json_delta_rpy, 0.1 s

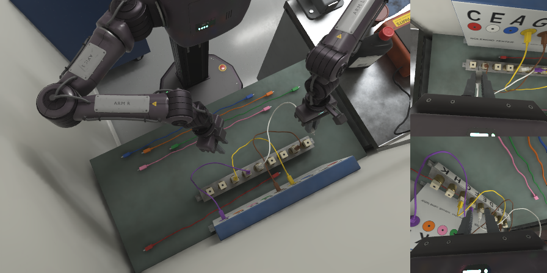R 466 -131 188, 42 28 -86, -72 68 -13, 26. L 541 147 225, 37 0 -93, 0 -100 0, 12. Base. Camera 602 -259 1143, -19 9 -98, 44 90 0

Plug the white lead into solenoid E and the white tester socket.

{"right": {"position": {"x": -3.0, "y": -11.2, "z": -1.4}, "rotation": {"roll": -2.2, "pitch": 2.4, "yaw": 2.2}}, "left": {"position": {"x": 10.4, "y": -6.8, "z": -4.8}, "grip": 0.00}}
